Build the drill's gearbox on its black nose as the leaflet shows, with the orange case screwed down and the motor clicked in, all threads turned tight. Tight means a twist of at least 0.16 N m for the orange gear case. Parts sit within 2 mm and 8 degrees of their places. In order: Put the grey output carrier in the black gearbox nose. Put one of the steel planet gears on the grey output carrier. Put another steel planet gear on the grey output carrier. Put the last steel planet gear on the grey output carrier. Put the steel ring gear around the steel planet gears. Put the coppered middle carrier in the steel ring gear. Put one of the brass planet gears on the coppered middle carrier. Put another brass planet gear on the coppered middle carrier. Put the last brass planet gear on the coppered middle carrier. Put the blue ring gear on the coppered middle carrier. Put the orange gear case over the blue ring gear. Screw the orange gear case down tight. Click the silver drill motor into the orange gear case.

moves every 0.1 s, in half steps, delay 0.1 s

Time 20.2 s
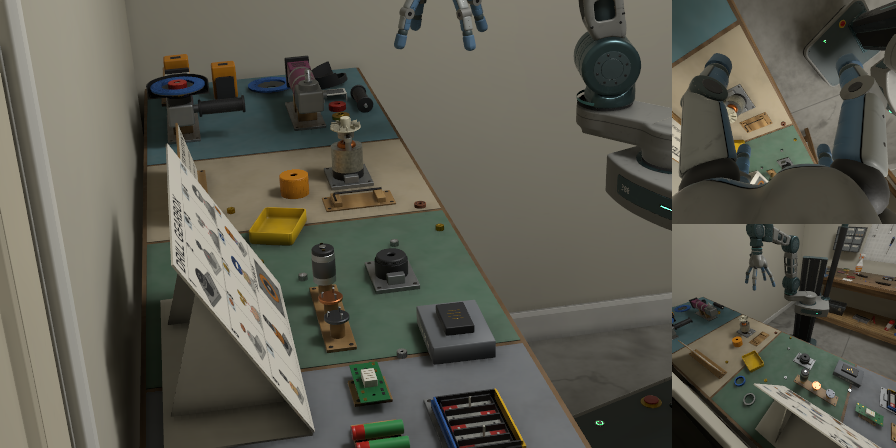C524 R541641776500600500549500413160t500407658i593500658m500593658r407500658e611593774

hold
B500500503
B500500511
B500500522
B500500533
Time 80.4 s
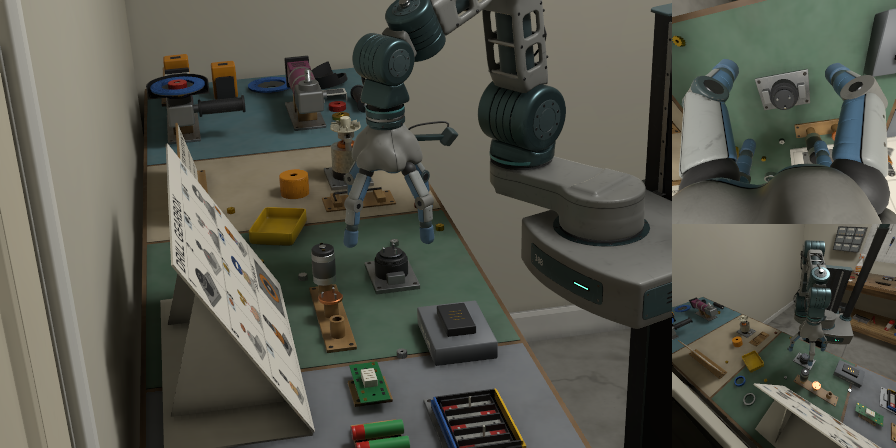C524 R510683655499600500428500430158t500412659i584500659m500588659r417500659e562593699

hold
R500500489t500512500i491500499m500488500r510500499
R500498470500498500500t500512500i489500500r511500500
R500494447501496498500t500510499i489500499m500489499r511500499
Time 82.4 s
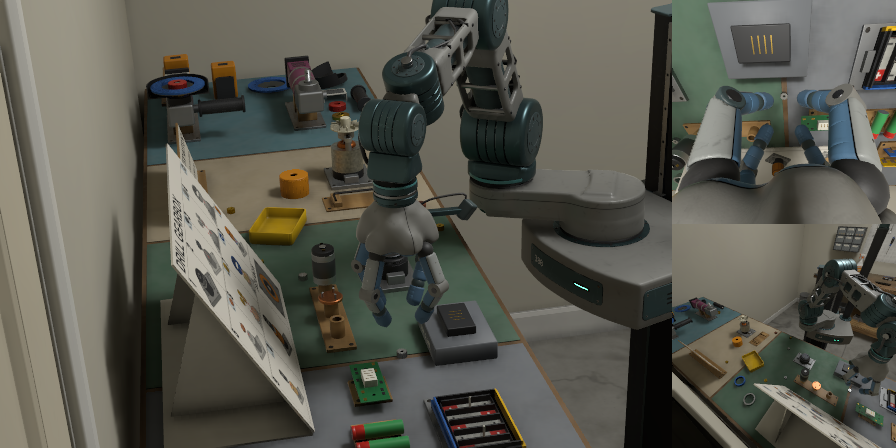C524 R511688594500600500437500422049t500468658i537500658m500536658r464500658e542603656

Rt500506500i488500500m500488500r506500500
Rt500503500i494500500m500494500r506500500
Rt500502499i498500499m500499499r502500499
Rt500505498i494500497m500495497r508500497
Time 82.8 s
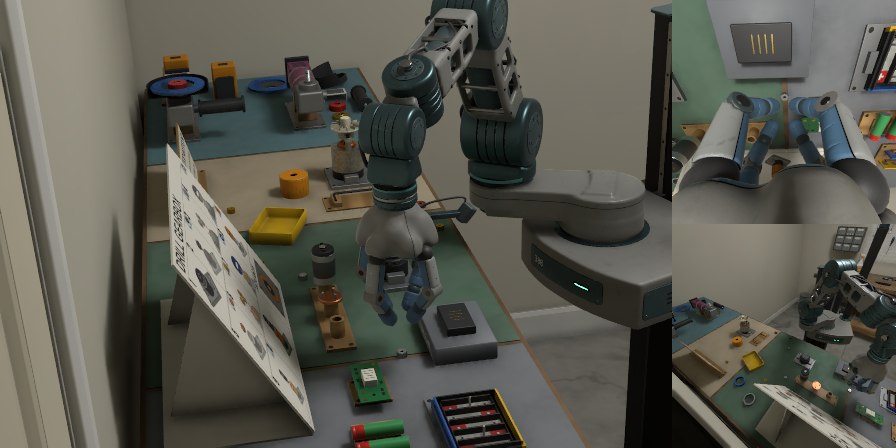C524 R511689594500600500438500421023t500479658i521500658m500522658r477500658e542603656

Rt500501500i498500500m500498500r502500500
hold
R500508500i501500501r499500501
R501524498t500499500
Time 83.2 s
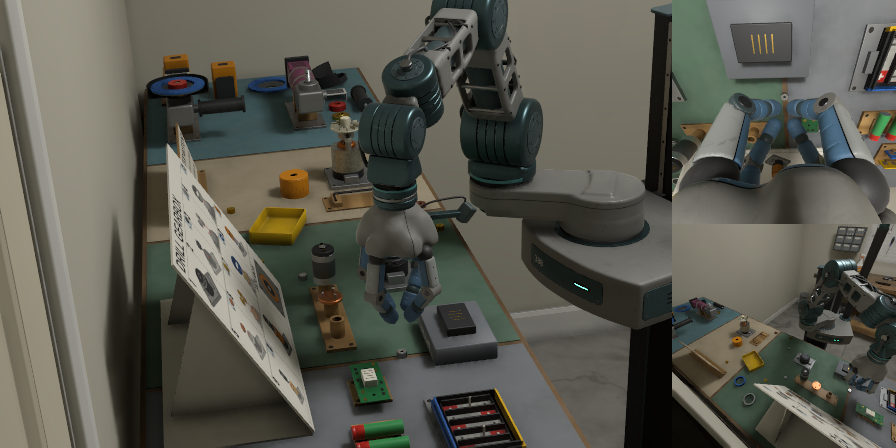C524 R511689594500600500438500421019t500481657i519500657m500519657r481500657e542603656

R501542498
R500552500
R500550500
R500540500
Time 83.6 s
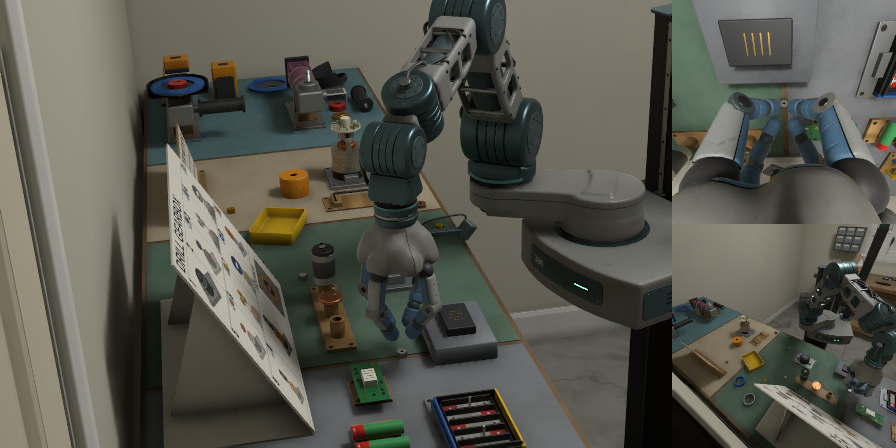C524 R511697594500600500438500421020t500481657i519500657m500520658r480500657e541605653

R500530500
R500518500
R500510500
R500506500
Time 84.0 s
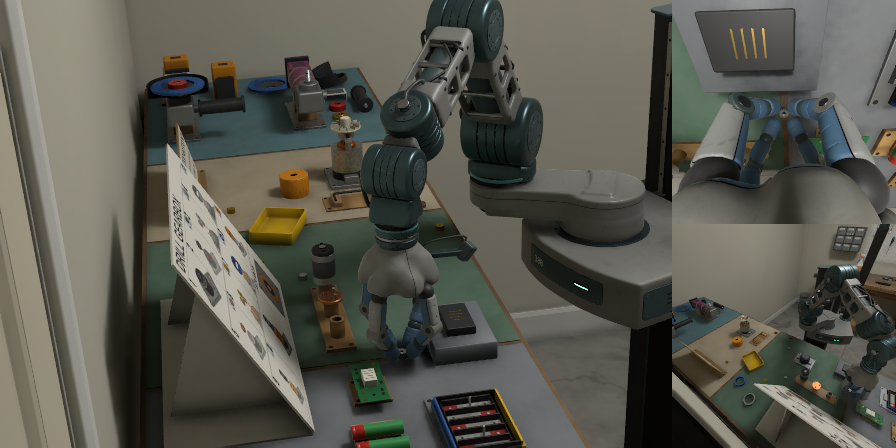C524 R511704594500600500438500421020t500481657i519500657m500520658r480500657e540607651

hold
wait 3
Rt500502499i497500499m500497499r503500499
Rt500505498i493500497m500492497r507500497
Rt500501500i498500499m500498499r502500499
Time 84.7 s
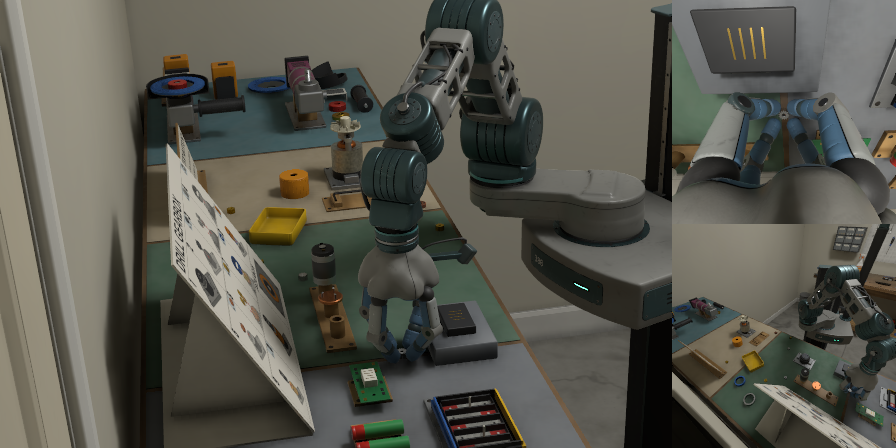C524 R511704594500600500438500421019t500481657i519500657m500519657r481500657e540607651

Rt500503499i495500498m500495498r505500498
Rt500500502i501500502m500501502r499500502
Rt500501500i499500500m500498500r501500500
Rt500498501i503500502m500503502r497500502
Rt500499500i501500501m500502501r499500501
R499500508t500500501m500502501
R494500521
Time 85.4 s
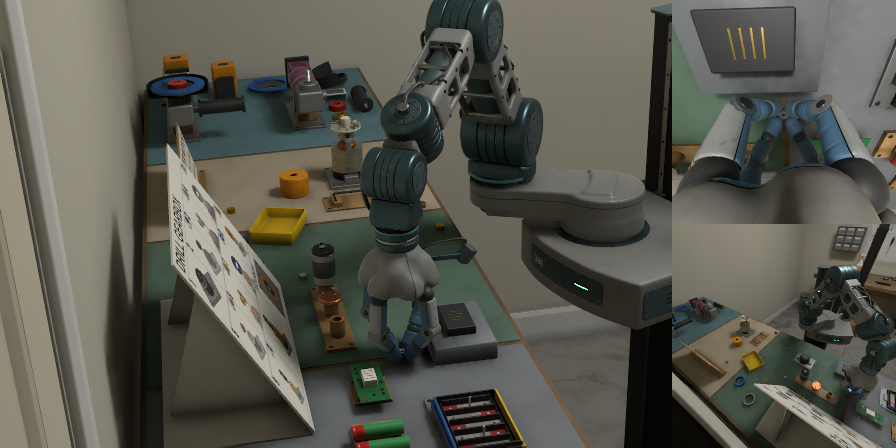C524 R511704594500600500438500421014t500483657i516500657m500516657r484500657e540607651

R490500535
R488500545
R489500549
R489498549
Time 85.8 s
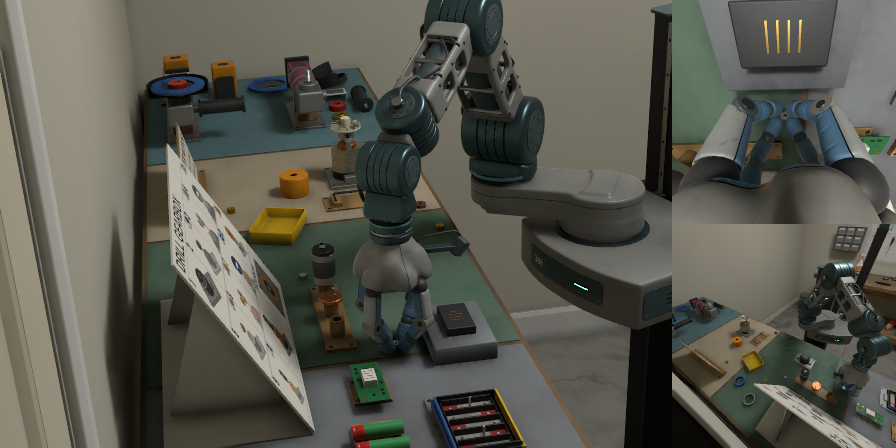C524 R509704602500600500438500421014t500484658i516500658m500516658r484500657e540605656

R491500548
R492500550
R494500551
R492500550
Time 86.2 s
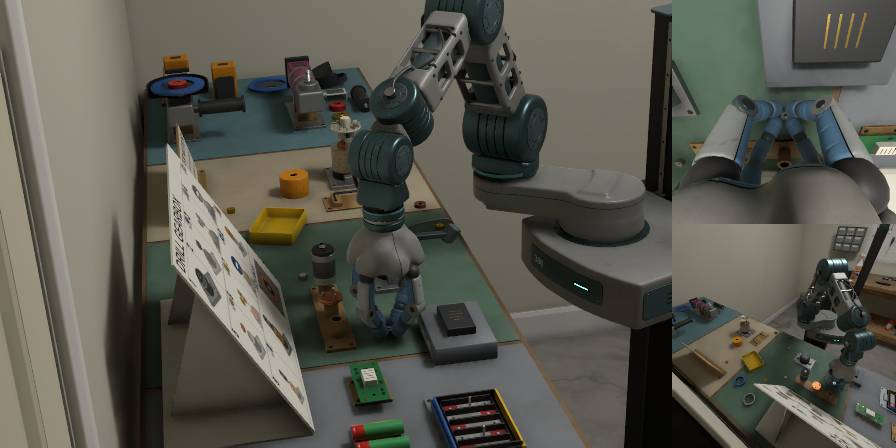C524 R507704612500600500438500421014t500484658i516500658m500517658r484500658e541603663

R497500548
R504500548
R513500547
R520500545
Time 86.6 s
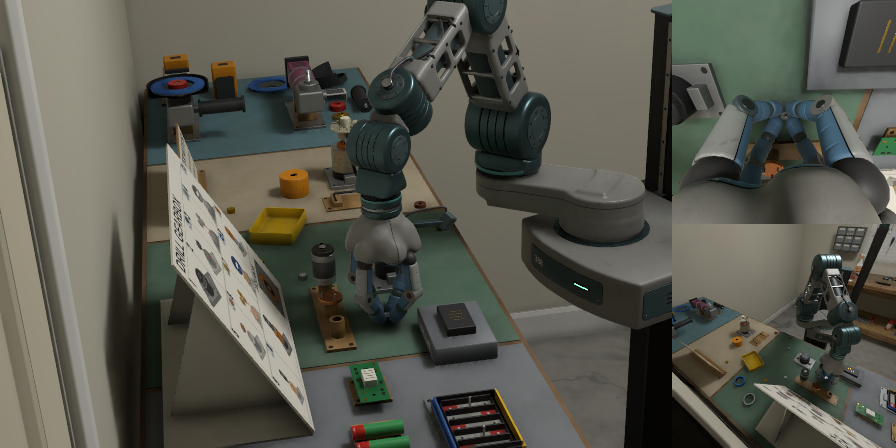C524 R507704623500600500438500421014t500484658i516500658m500517658r484500658e543601671

R528500540
R535500532
R536500524
R531500515
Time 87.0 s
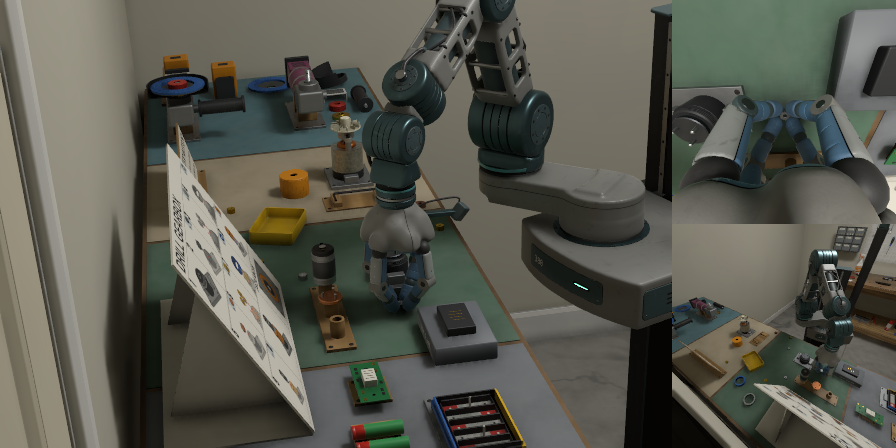C524 R513704631500600500438500421014t500484658i516500658m500517658r484500658e548598678

R518500509
R507500505
hold
R500500500
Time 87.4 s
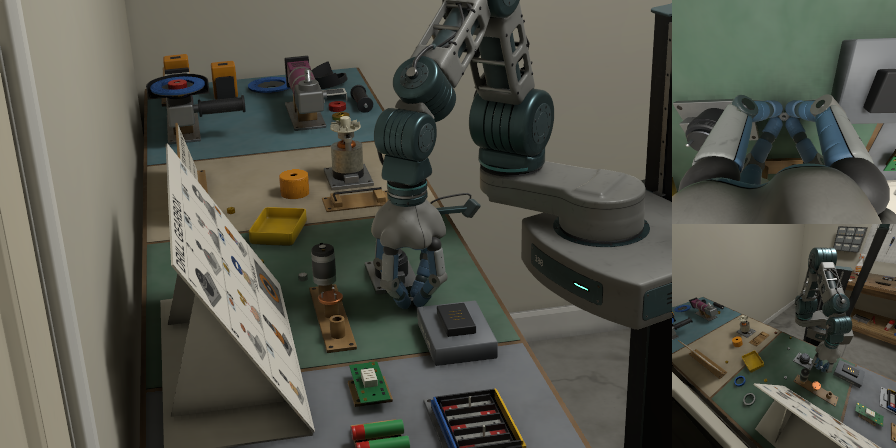C524 R516704632500600500438500421014t500484658i516500658m500517658r484500658e550597680

hold
hold
hold
hold
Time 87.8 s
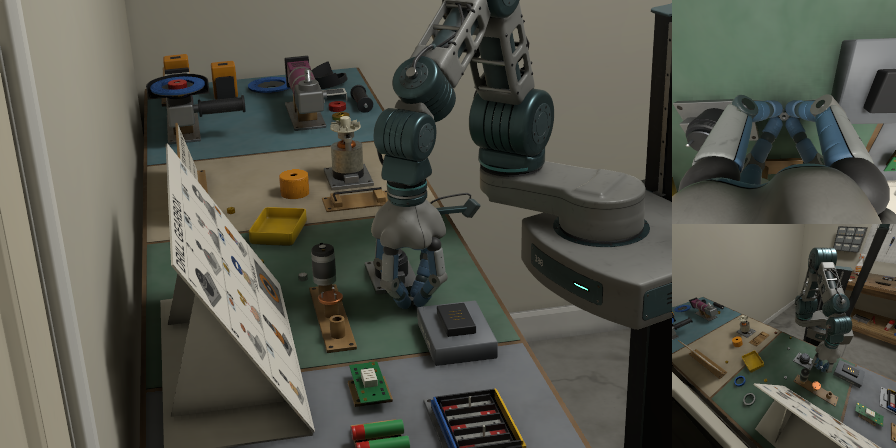C524 R516704632500600500438500421014t500484658i516500658m500517658r484500658e550597680

Rt500497500i503500500m500503500r497500500
Rt500496500i504500500m500504500r496500500
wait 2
R500498500
R500486500
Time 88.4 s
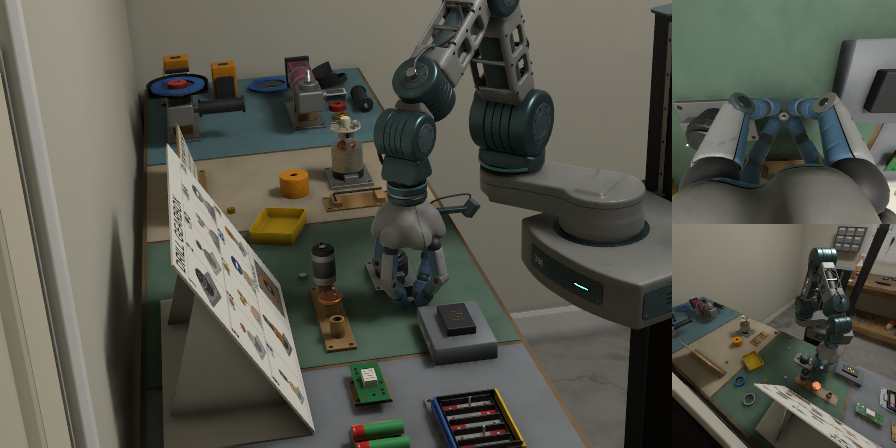C524 R516704632500600500438500421021t500480658i520500658m500520658r480500658e550597680

R500470500
R499452504500498500500
R497436508500496500500
R486432527500492500500
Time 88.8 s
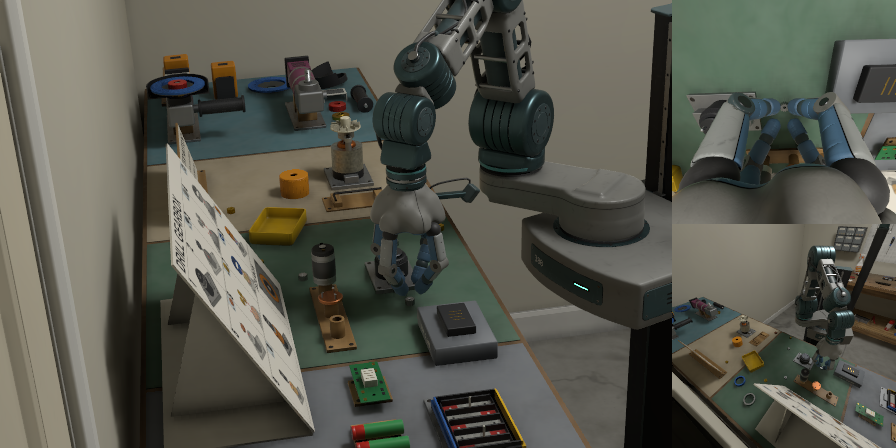C524 R516697633500600500439500421021t500480658i520500658m500520658r480500658e552596683

R473436552500490500500
R461456573500488500500
R454476581500488500500
R440488576503488499500
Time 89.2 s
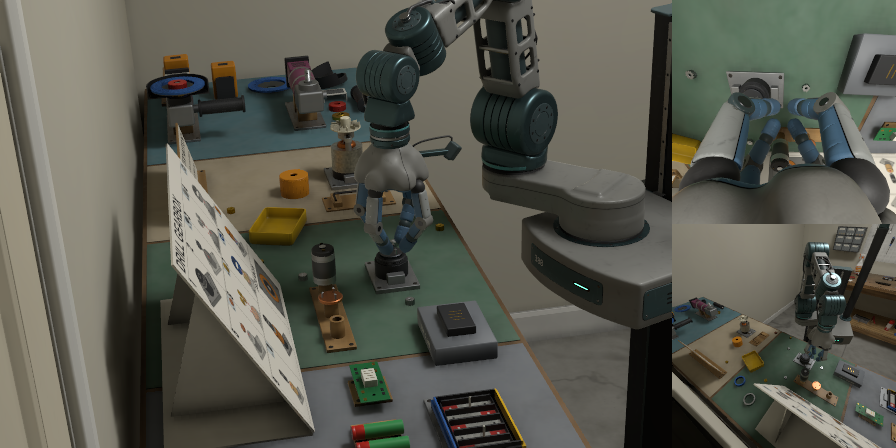C524 R510685645500600499445499416021t500480658i520500658m500520658r480500658e557594692

R429490568502488501500
R415492548502488501500e462514499
R406492530500488500500
R407496515500490500500
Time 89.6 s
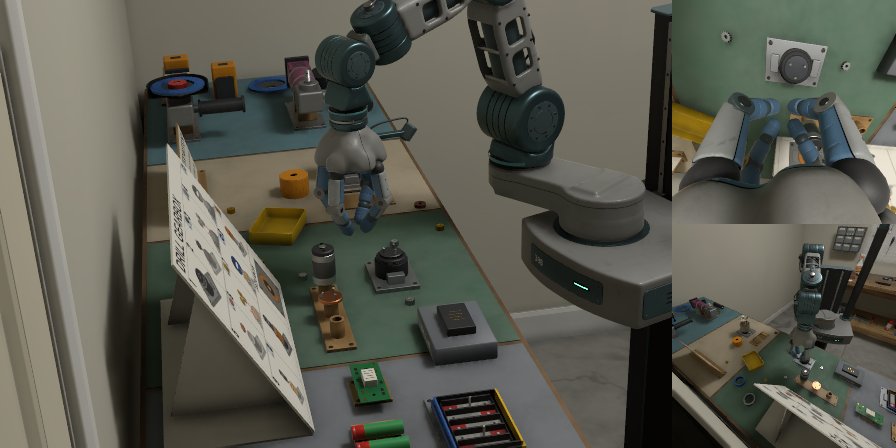C524 R493683657500600500453500412021t500480658i520500658m500520658r480500658e553595694

R412500502501490503500
R429510497501492503500
R448520498499494502500
R469528497499496502500
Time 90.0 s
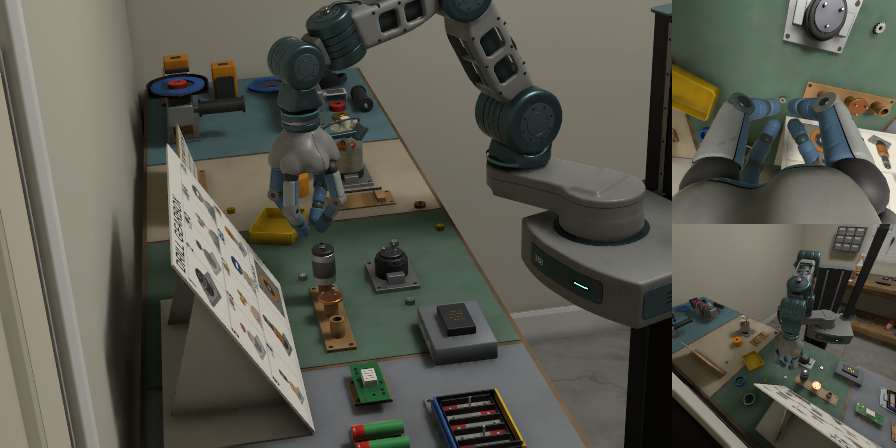C524 R476684658501600500459500409021t500480658i520500658m500520658r480500658e540600690

R488528498
R501518498
R501508498
R500504500
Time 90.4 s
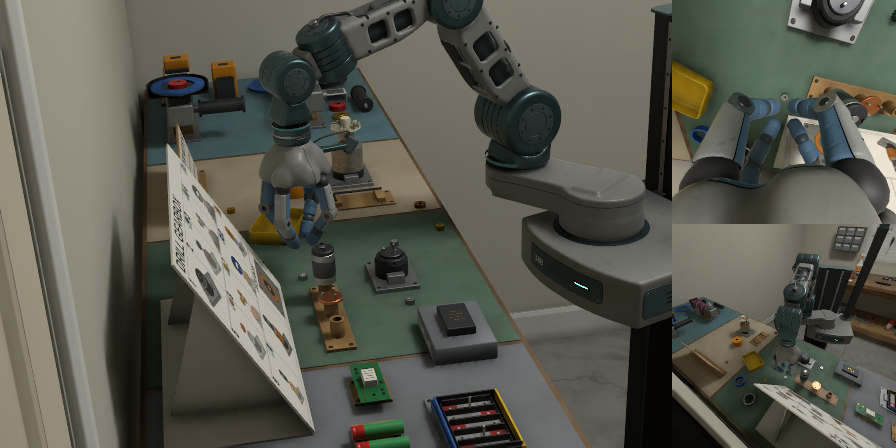C524 R474689658500600500460500408021t500480658i520500658m500520658r480500658e536602688

hold
hold
hold
R501516498
R499534497
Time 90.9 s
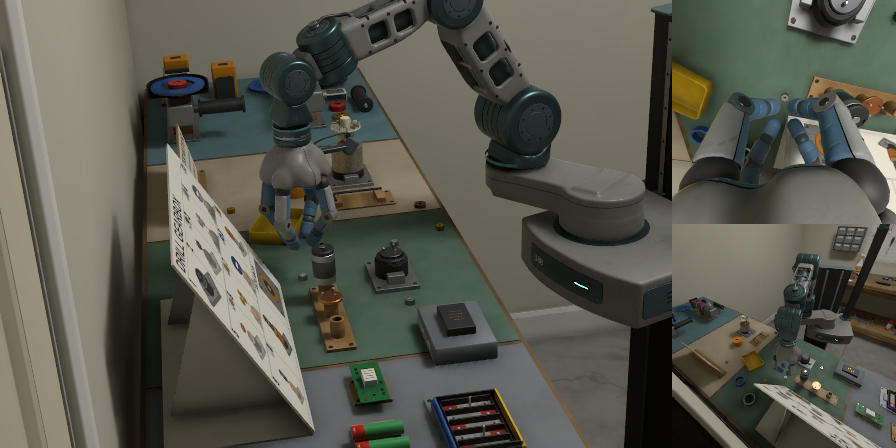C524 R474689658500600500460499408021t500480658i520500658m500520658r480500658e536602688

R499548497
R501552498
R500546500
R500536500
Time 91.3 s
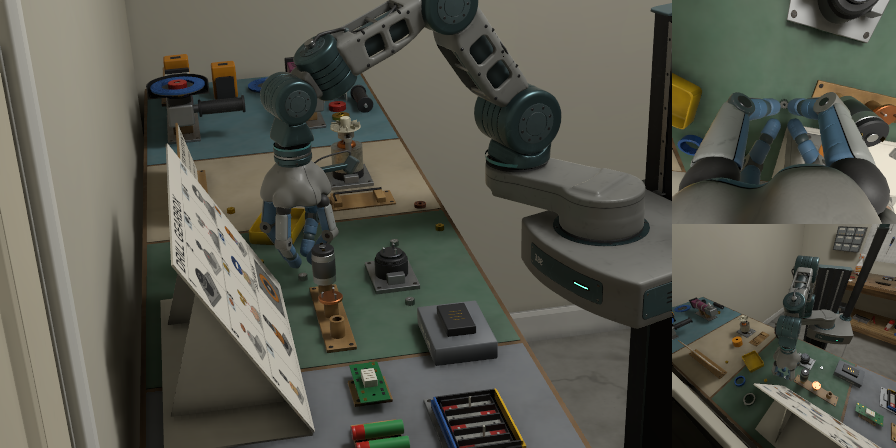C524 R473698657500600500460500408021t500480658i520500658m500520658r480500658e533604687

R500524500
R500514500
R500506500
hold
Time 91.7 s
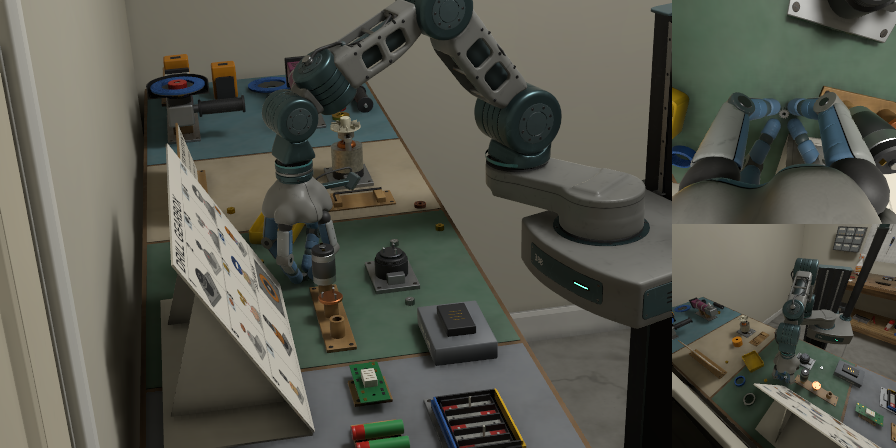C524 R473704657500600500460499408021t500480658i520500658m500520658r480500658e531606686

R500502500
hold
hold
hold
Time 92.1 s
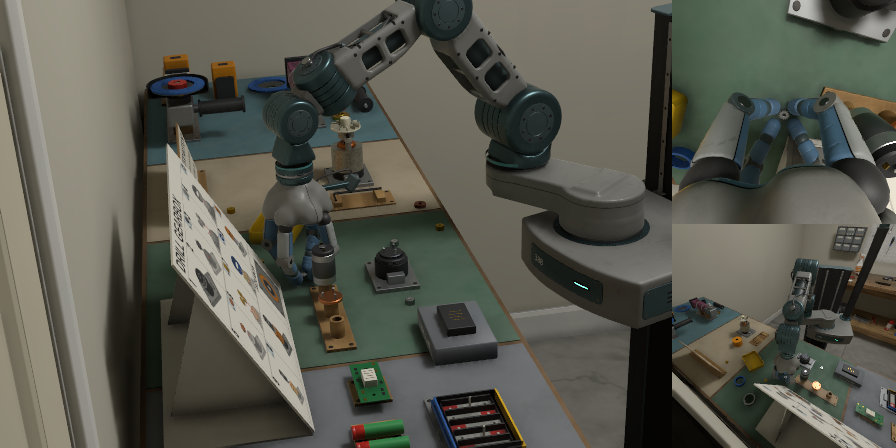C524 R473704657500600500460499408021t500480658i520500658m500520658r480500658e531606686

Rt500503499i497500499m500497499r503500499
Rt500506498i492500497m500492497r508500497
Rt500502499i497500499m500497499r502500499
Rt500504499i494500498m500494498r505500498
Rt500500501i501500501m500501501r499500501
Rt500503499i497500499m500497499r504500499
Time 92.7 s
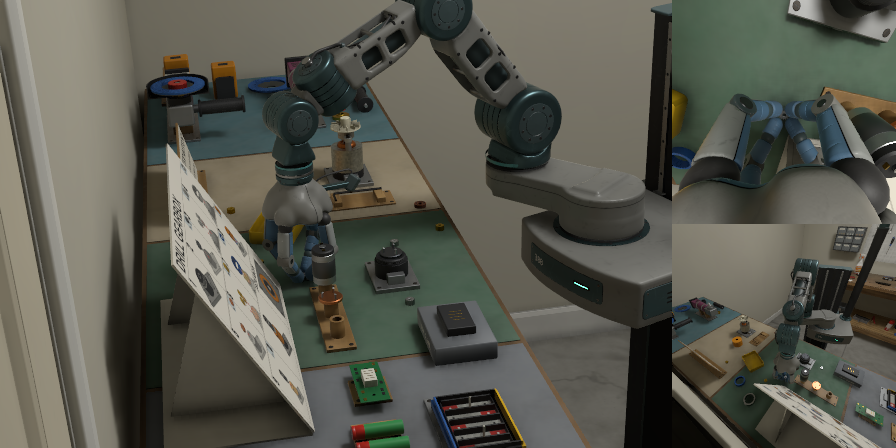C524 R473704657500600500460499408013t500484657i515500656m500516656r484500656e531606686

Rt500499501i502500502m500502502r499500502
hold
R502500507t500498501
R504500518
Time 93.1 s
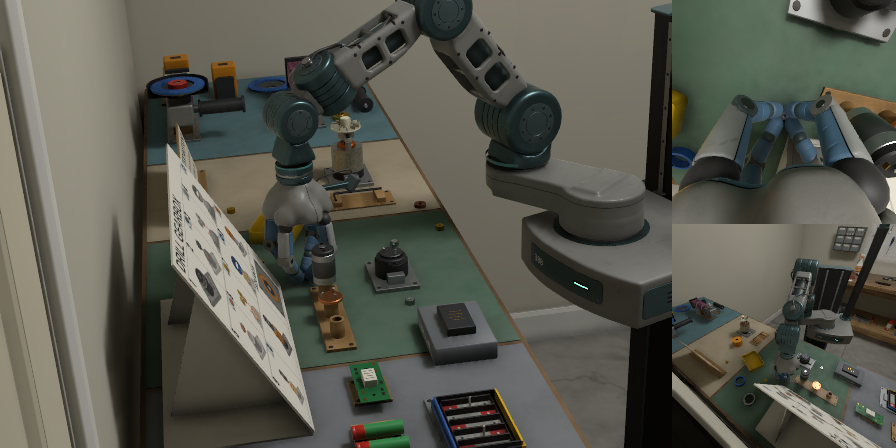C524 R473704657500600500460499408011t500485657i515500657m500515656r485500656e531606686

R507500532
R508498541
R507498539
R506500530
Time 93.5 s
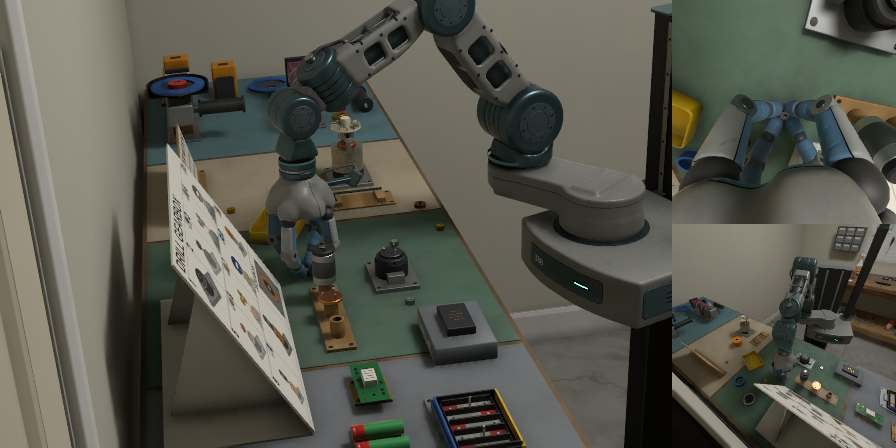C524 R475704663500600499460499408014t500484657i516500658m500517658r484500658e533605689

R504500518
hold
hold
hold
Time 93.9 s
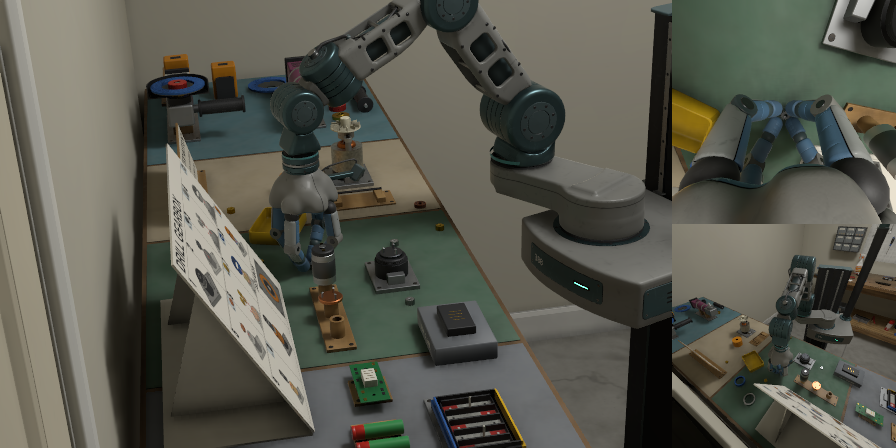C524 R475704668500600499460499408014t500483657i516500658m500517658r484500658e534604692

hold
Rt500495500i505500500m500505500r495500500
hold
hold
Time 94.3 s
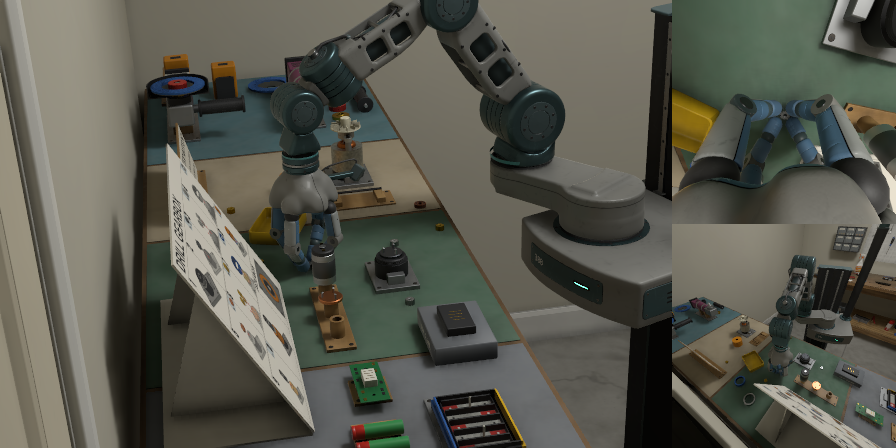C524 R475704668500600500460499408018t500481657i518500658m500518658r482500658e534604691

hold
R500498500
R500486500
R500472500
R500458500
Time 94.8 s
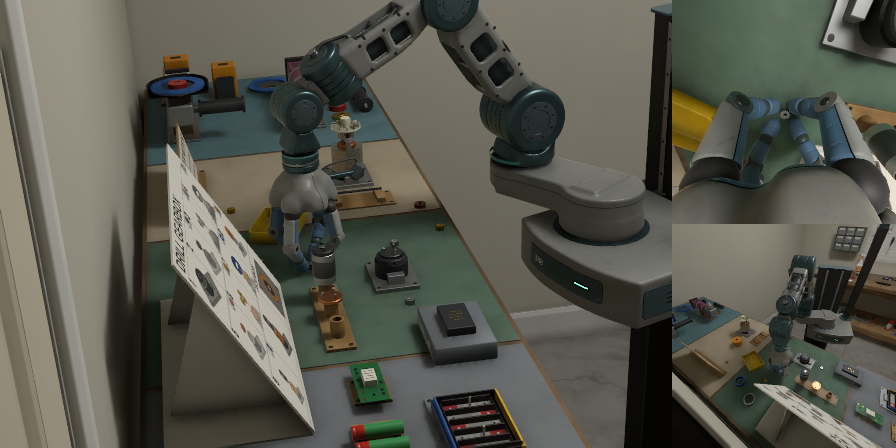C524 R475704668500600500460500408024t500479658i521500658m500521658r479500658e535604692

R500452500
R500456500
R500468500
R500484500
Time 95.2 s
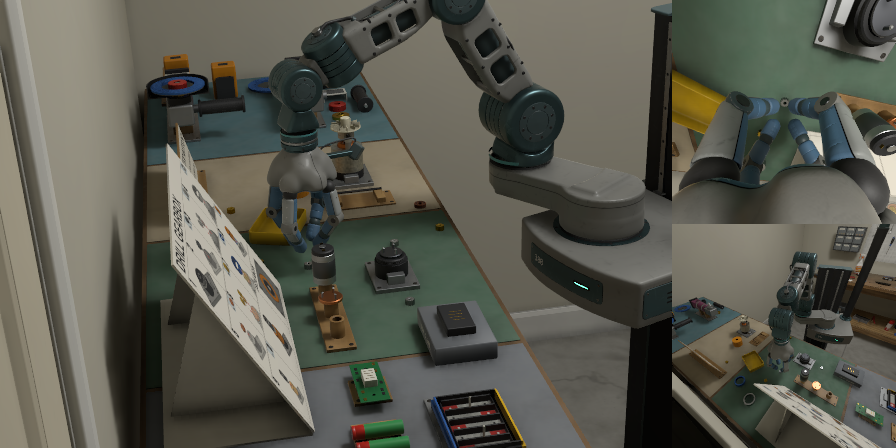C524 R475695668499600499460499408024t500479658i521500658m500522658r479500658e538601693

R498492499
hold
hold
hold
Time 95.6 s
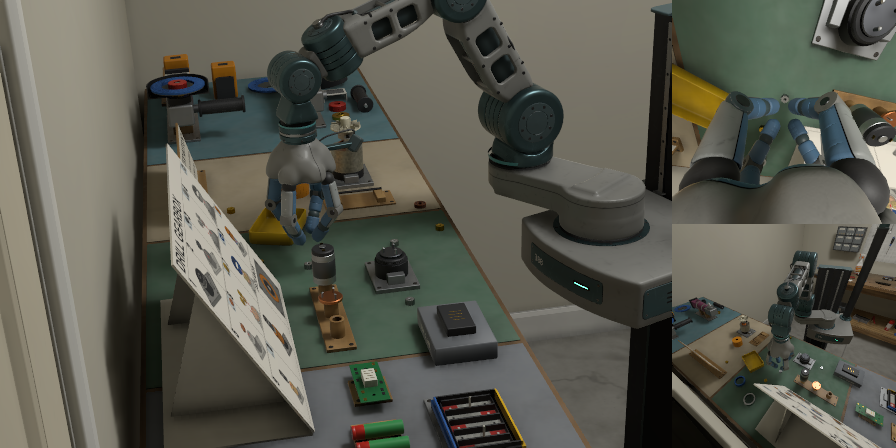C524 R475691668500600500460499408024t500479658i521500658m500522658r479500658e538601693

Rt500496501i506500502m500504501r494500502
Rt500479506i531500507m500521506r469500507
Rt500456506i562500503m500546506r438500503
Rt500439500i581500489m500562500r419500489
Rt500451495i568500481m500554494r432500481
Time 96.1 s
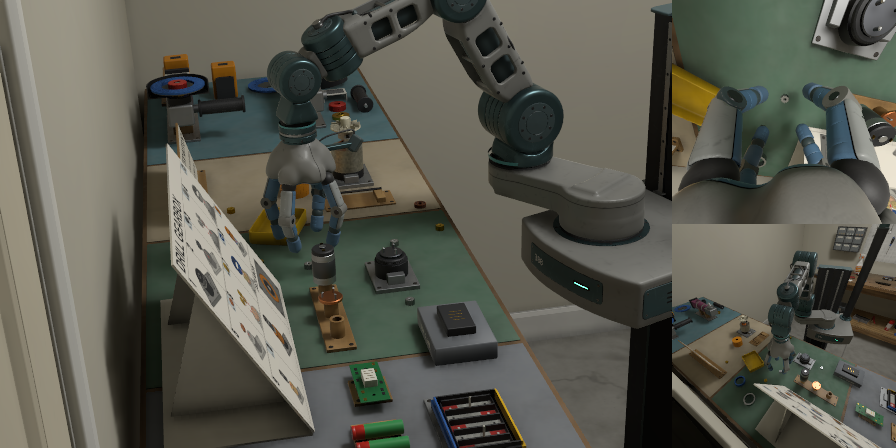C524 R475691668500600500460499408081t500448664i560500665m500549664r440500665e538601693

Rt500469493m500534493
Ri521500487r474500484
Ri516500488r485500489
Rr490500492
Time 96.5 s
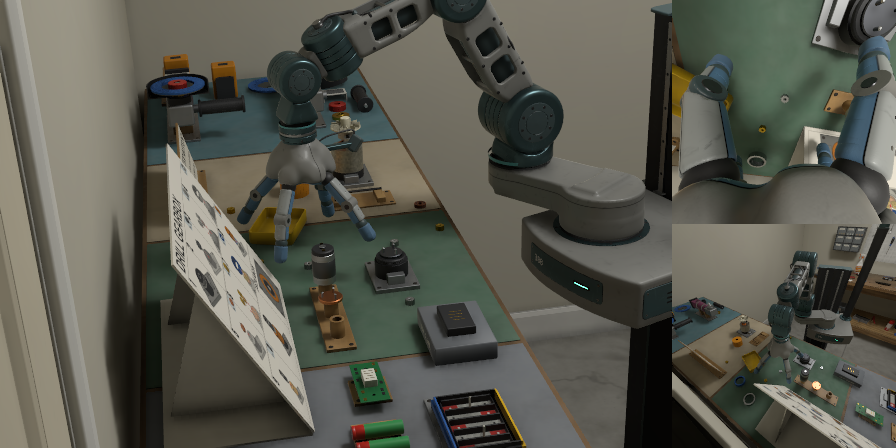C524 R475691668500600500460499408160t500407658i615500645m500592658r383500644e538601693

Rt500512500i507500494m500489500
Rr498500498
Rt500511500m500489500
Rt500511499m500491499
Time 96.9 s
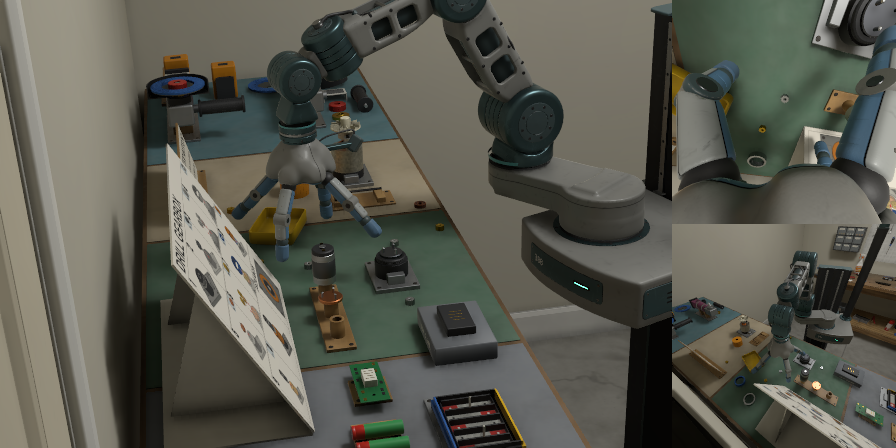C524 R475691668500600500460499408146t500418658i624500638m500583658r376500639e538601693

Rt500511500m500490499
Rt500511500m500490500
Rt500512500m500489500
Rt500512500m500489500
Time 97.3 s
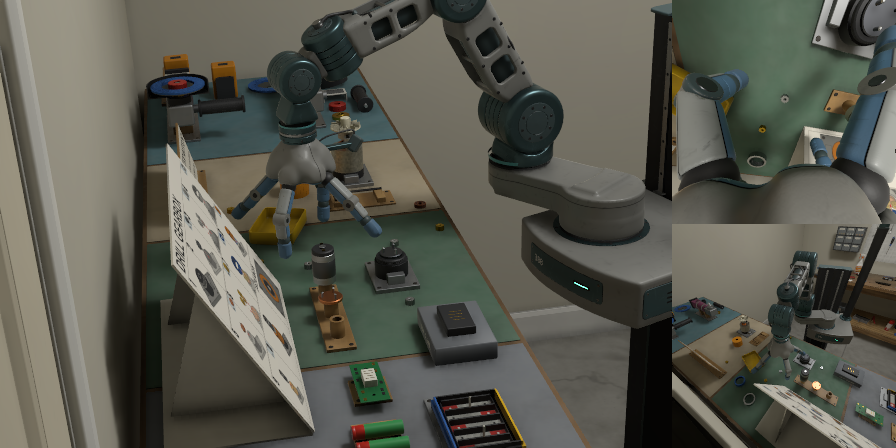C524 R475691668500600500460499408123t500430658i624500638m500572658r376500638e538601693

Rt500512500m500489500
Rt500512500m500489500
Rt500512500m500489500
Rt500512497m500489500
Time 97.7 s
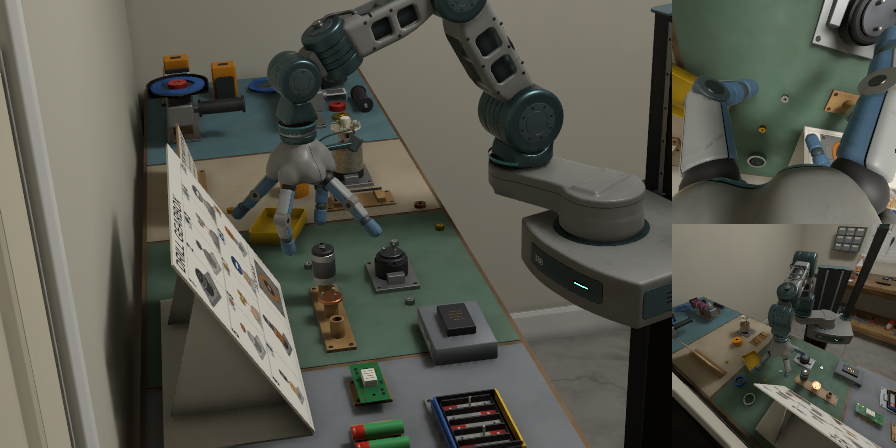C524 R475691668500600500460499408099t500444658i624500638m500561658r376500638e538601693

Rt500512487m500488500
Rt500511480m500488493
Rt500512474m500487484
Rt500511482m500489479
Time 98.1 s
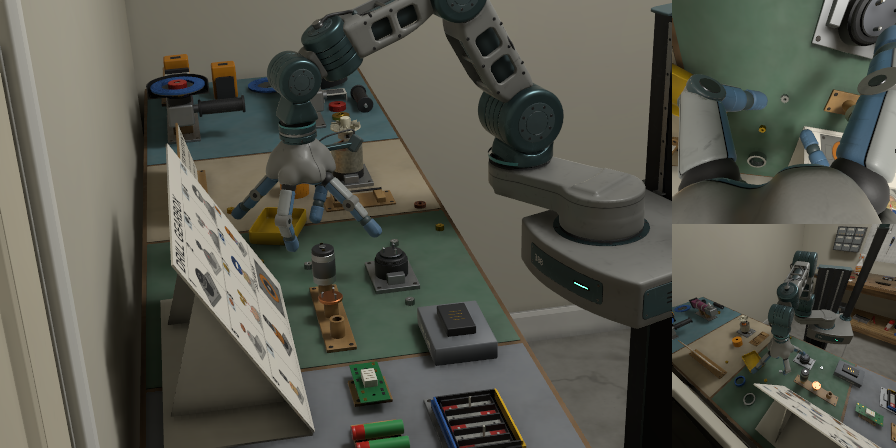C524 R475691668500600500460499408065t500461642i624500638m500546655r376500638e538601693

Rt500511489m500488475
Rt500510496m500489482
Rt500511499m500489489
Rt500505500m500491496
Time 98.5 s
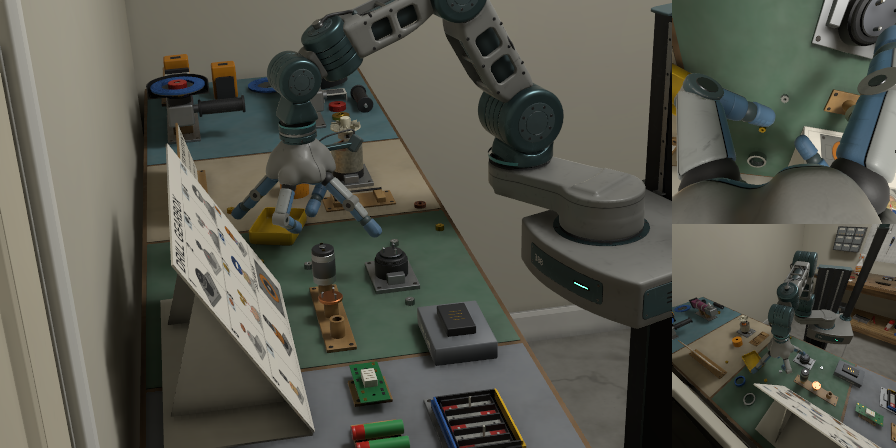C524 R475691668500600500460499408040t500473628i624500638m500533631r376500638e538601693

Rt500505500m500489499
Rt500502499i499500501m500496498
Rt500502500i501500500m500496500
Rt500502499i499500501m500497498
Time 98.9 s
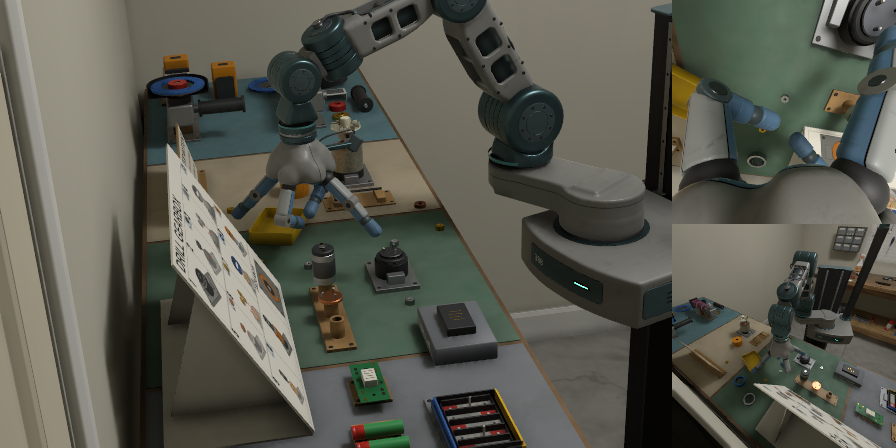C524 R475691668500600500460499408022t500481627i624500638m500522627r376500638e538601693

Rt500505497i494500505m500493495r503500503
Rt500501500i499500500m500499500r500500499
R500500500502492501500t500502499i497500503m500496498r502500502
R500502500502478501500t500497502i504500497m500501503r498500498
R500504500500468500500e499508504
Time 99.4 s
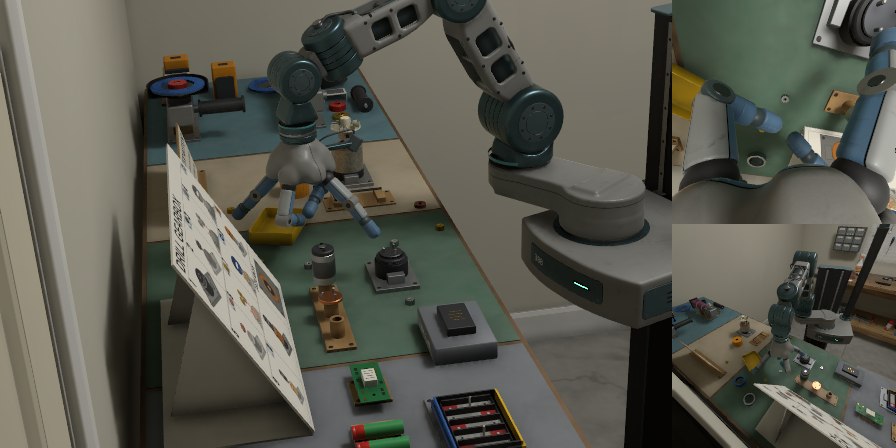C524 R475691668500600500462500407015t500484626i621500640m500518625r377500639e538601693

R500506500501466498500
R502506501500466500500
R501504498500466500500
R500504500500464500500
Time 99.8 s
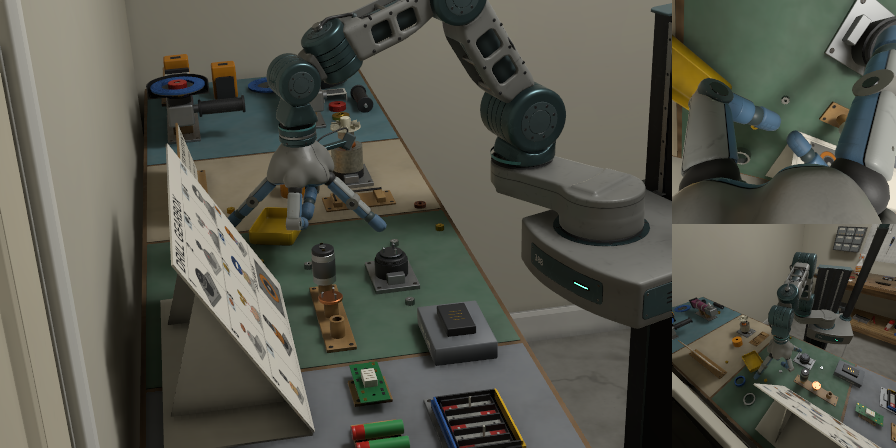C524 R475693668500600500486500401017t500481627i624500638m500518627r376500638e538602693

R499504502500464500500
R500504500500466500500
R500504500500466500500
R500504500500474500500
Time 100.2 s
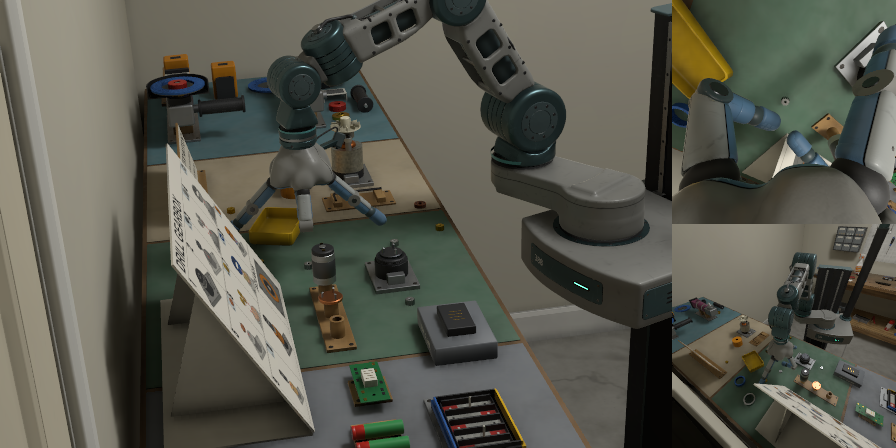C524 R475693668500600500512500401018t500481627i624500638m500518627r376500638e538602693

R500502500500488500500
hold
hold
hold
hold
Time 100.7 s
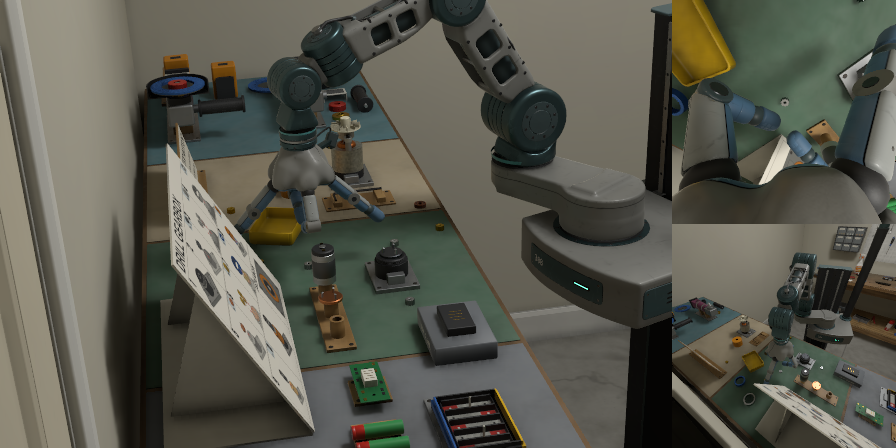C524 R475694668500600500524500403018t500481627i624500638m500518627r376500638e538602693

R501520498
R501542498
R501558498
R501560498
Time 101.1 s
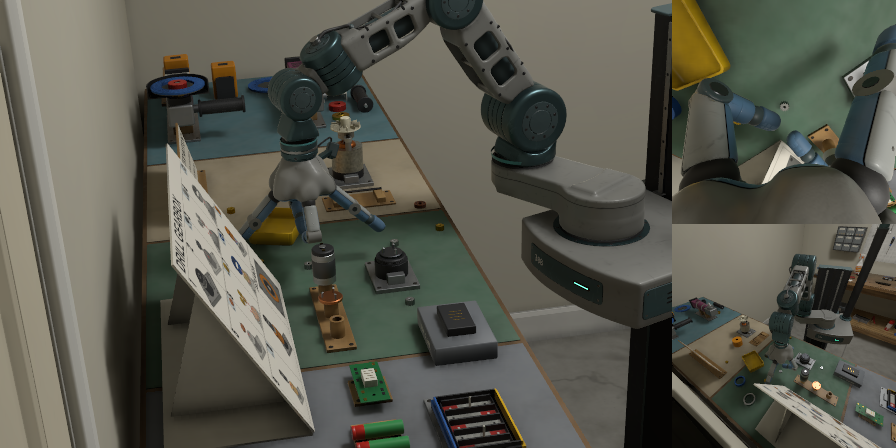C524 R475700668500600500524500403018t500481627i624500638m500518627r376500638e536603692

R503550499
R502538501
R500524500
R500514500
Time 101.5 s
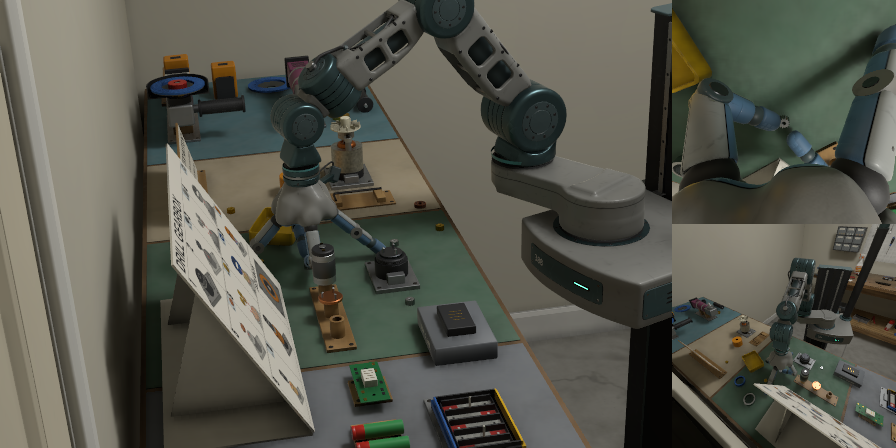C524 R476710667500600500524500403018t500481627i624500638m500518627r376500638e533606691

R500510500r499500499
R500510500
R500510500
hold
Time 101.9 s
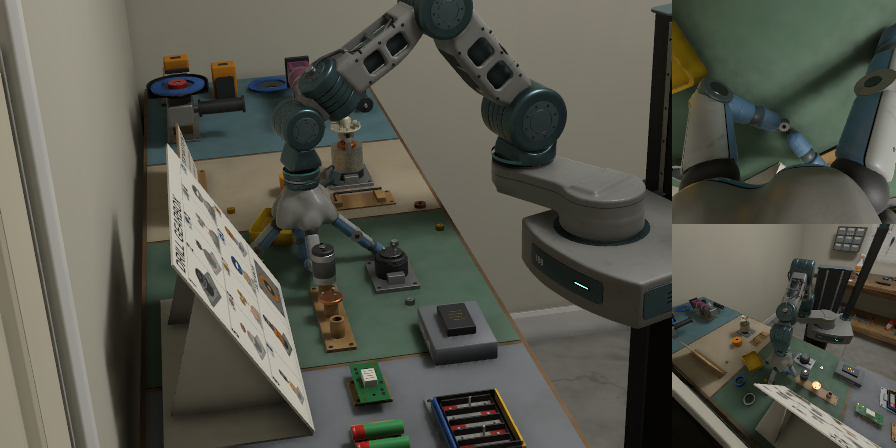C524 R475711667500600500524500403018t500481627i626500636m500518627r374500636e532607690

Ri498500502
Rr501500501
Rt500505500m500495500r502500502
hold
Rt500505500
Rt500505500m500495500
Rt500505500m500495500
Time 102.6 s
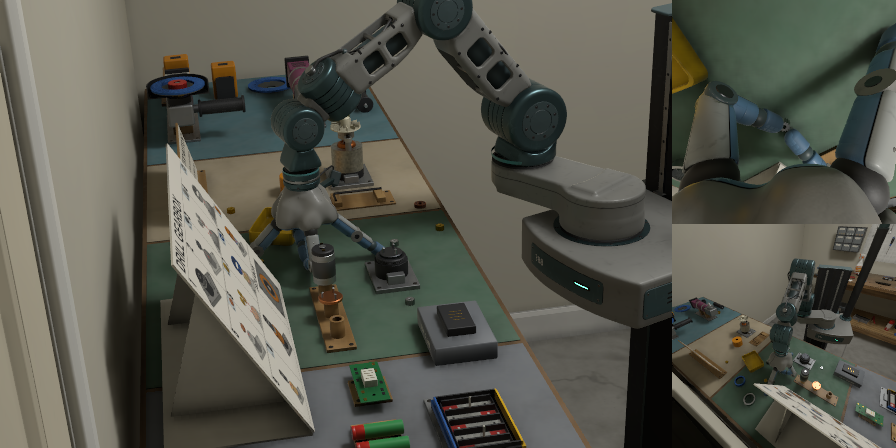C524 R475711667500600500524500403009t500486627i626500636m500514627r374500636e532607690

Rt500505500
Rt500500499m500499499
Rt500501498i496500504m500497497r504500504
R502508501t500502497i493500507m500496496r507500507
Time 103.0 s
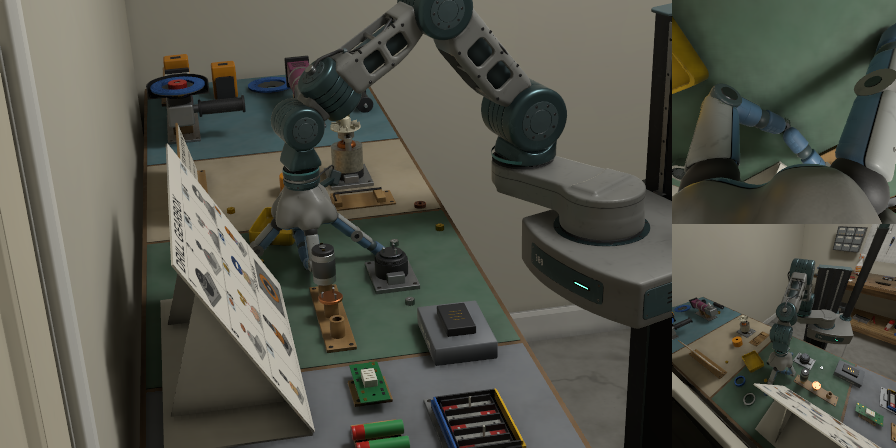C524 R475711667500600500524500403004t500489628i626500636m500512628r374500637e532607690

R502494501
R502476501500498500500
R505452504500490500500i493500506r507500506e525488513
R511430510500480500500i492500506r508500506
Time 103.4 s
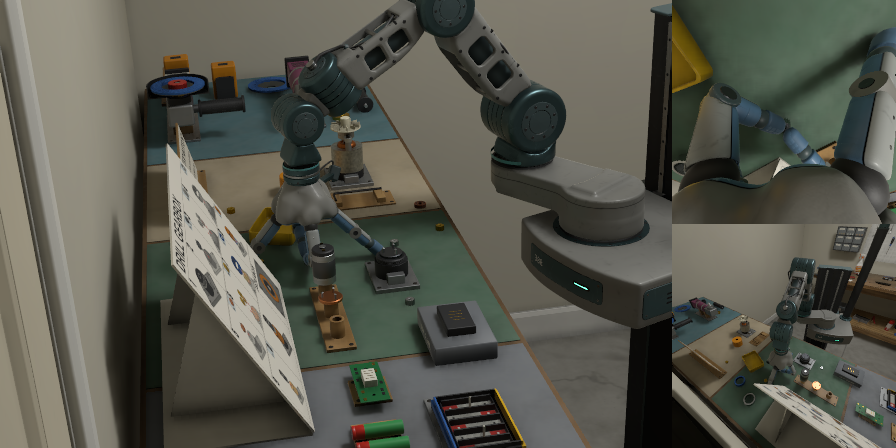C524 R476707667500600500525500403004t500488627i620500642m500512627r380500642e533606691

R528422527500472500500
R546428542500468500500i493500505r507500505
R564444559500464500500i493500505r507500505
R574462565501464498500i493500505r507500505
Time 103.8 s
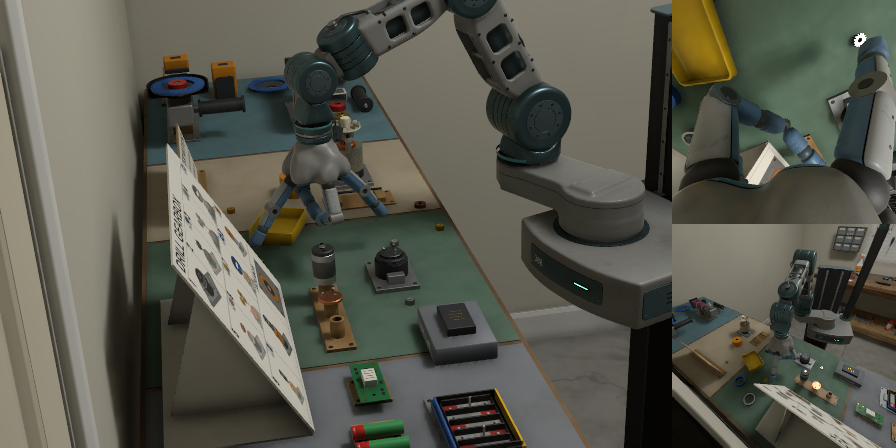C524 R483692674499600500545500411004t500488627i612500648m500512627r388500648e544600697

R584472550501464498500
R588474521501464498500i498500501r502500501
R578474473501464498500
R559476430501464498500
